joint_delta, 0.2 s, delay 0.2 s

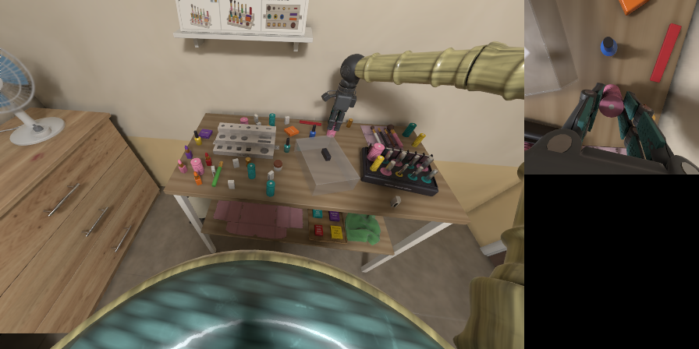R joints 113 29 55 80 -65 -71 -43, 886 -177 76, 1 0 -100, 99 -11 0, 35. Torso joints 519. Camera 127 13 582, 63 11 -77, 18 -98 0

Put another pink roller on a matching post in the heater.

R556534514534514450500491
